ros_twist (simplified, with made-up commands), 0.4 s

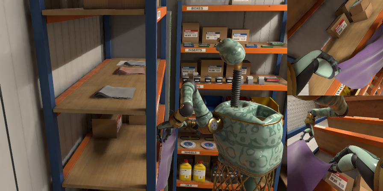R 257 275 1222, 5 95 -30, 8 29 95, 0, tips 12 33 105, 19 39 104, 4 40 105. L 102 466 1268, 7 -2 -100, -87 -50 -5, 0, tips 14 -36 102, 18 -48 105, 4 -48 104. Camera -743 1250 1856, 74 -59 -31, -62 -78 -1

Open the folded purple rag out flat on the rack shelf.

right_twist: {linear: {x: 0.003, y: 0.010, z: 0.015}, angular: {x: -0.01, y: -0.01, z: 0.04}}
right_gripper: {position: 0.000}
right_thumb: {thumb_x: 0.000, thumb_y: 0.000, thumb_z: 0.000}
right_index: {index_x: 0.000, index_y: 0.000, index_z: 0.000}
right_middle: {middle_x: 0.000, middle_y: 0.000, middle_z: 0.000}
left_twist: {linear: {x: 0.066, y: 0.069, z: 0.013}, angular: {x: 0.31, y: -0.25, z: 0.04}}
left_gripper: {position: 0.000}
left_thumb: {thumb_x: 0.000, thumb_y: 0.000, thumb_z: 0.000}
left_index: {index_x: 0.000, index_y: 0.000, index_z: 0.000}
left_middle: {middle_x: 0.000, middle_y: 0.000, middle_z: 0.000}
